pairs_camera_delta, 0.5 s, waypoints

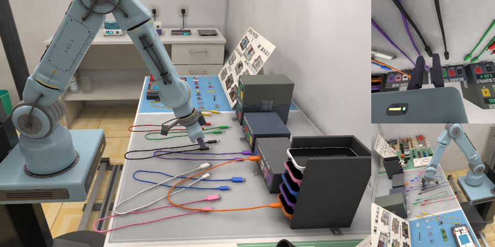R 50 57 927, 41 76 50, -16 -48 86, 18. Base. Camera 532, 0 -87 -48

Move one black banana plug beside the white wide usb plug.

position x=+4 y=+15 z=+10 rotation rx=+0.0 ry=+0.1 rz=-0.1 | base forward=+0 left=+0 turn_left=+0.0
